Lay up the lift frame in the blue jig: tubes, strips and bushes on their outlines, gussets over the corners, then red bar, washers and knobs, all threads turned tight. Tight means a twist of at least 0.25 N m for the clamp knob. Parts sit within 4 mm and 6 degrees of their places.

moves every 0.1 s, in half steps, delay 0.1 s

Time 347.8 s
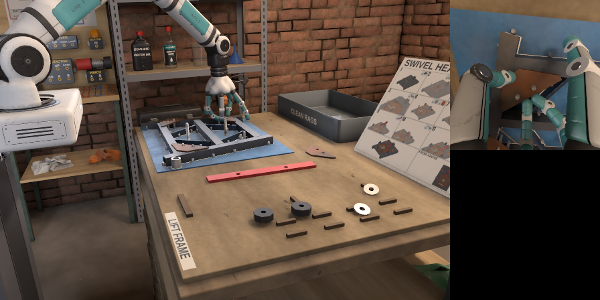C520 R496590582502600503448504415035t500463644i590471645m509518643r492517643l409470645e435471519

Rr508484489l501500500
Rt500518493i506498497m497490494r503491494l495498497
Rt500506499i513496492m507504501r493505501l487496492
Rt500497502i522493485m514514503r485515503l487496492
Rt500495503m516516504r484517504l487496491
Rt500494503m512514503r488513503l488496490
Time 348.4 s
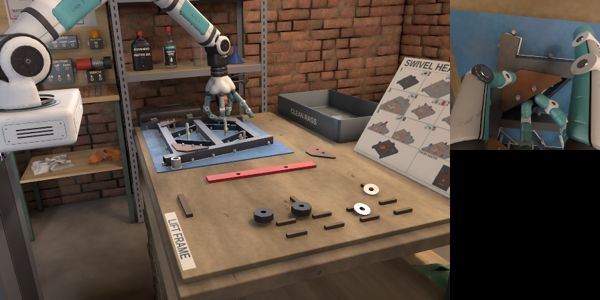C520 R496589583503600504448504415054t500463645i609465633m520528646r481528646l397466637e434471519

Rt500494502i504499496m505506501r495505501
Rt500494501m501501500l494498495
Rt500494501
R498498498i503499497
R498480498
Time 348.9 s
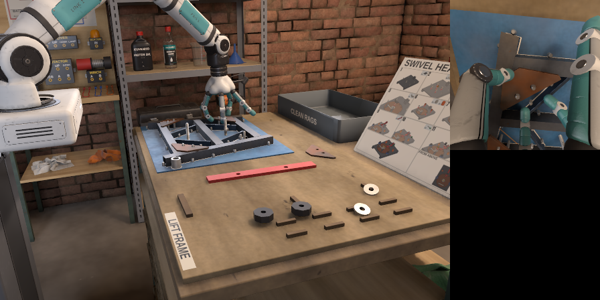C520 R496589582503600504448505415068t500457647i609465632m524533647r476533647l387463629e434471519

R503458494498496500500
R518446479498482498500t500502500
R538450460499466496500t500503500
R555464445499452494500t500503499
R567478439499442494500
